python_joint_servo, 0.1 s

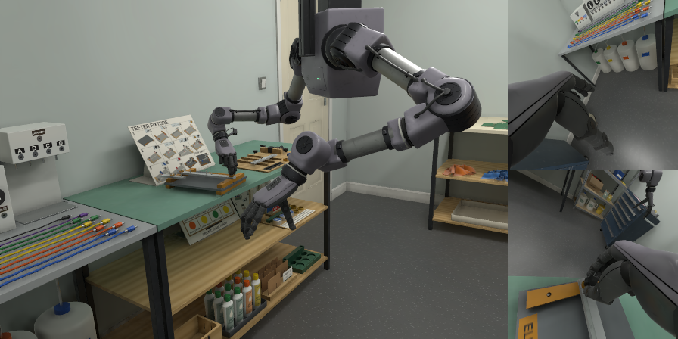R joints -3 44 100 81 -99 -92, 333 -394 79, -2 0 -100, -24 97 0, 17, tips 15 30 124, 22 62 126, 5 63 125, -12 43 56, -28 40 51. L joints -47 62 130 7 -43 56, 321 390 133, 0 0 -100, -100 0 0, 96, tips 15 12 123, 26 -105 124, 5 -106 125, -16 -106 122, -40 -102 103. Torso joints 638. Base. Camera 496 1330 541, -15 -96 -26, -99 16 -4
right.servo_j([-0.053, 0.760, 1.749, 1.410, -1.719, -1.612])
right.gripper.move(0.017)
right.move_thumb(0.015, 0.030, 0.124)
right.move_index(0.022, 0.062, 0.126)
right.move_middle(0.005, 0.063, 0.125)
right.move_ring(-0.012, 0.043, 0.056)
right.move_little(-0.028, 0.040, 0.051)
left.servo_j([-0.828, 1.076, 2.276, 0.125, -0.755, 0.982])
left.gripper.move(0.096)
left.move_thumb(0.015, 0.012, 0.123)
left.move_index(0.026, -0.105, 0.124)
left.move_middle(0.005, -0.106, 0.125)
left.move_ring(-0.016, -0.106, 0.122)
left.move_little(-0.040, -0.102, 0.103)
torso.move(0.638)
base.move(0.000, 0.000, 0.000)

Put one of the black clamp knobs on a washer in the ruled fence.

right.servo_j([-0.143, 0.835, 1.806, 1.462, -1.522, -1.479])
right.gripper.move(0.003)
right.move_thumb(0.017, 0.039, 0.122)
right.move_index(0.021, 0.055, 0.124)
right.move_middle(0.005, 0.059, 0.124)
right.move_ring(-0.012, 0.042, 0.056)
right.move_little(-0.027, 0.040, 0.051)
left.servo_j([-0.827, 1.073, 2.276, 0.126, -0.756, 0.979])
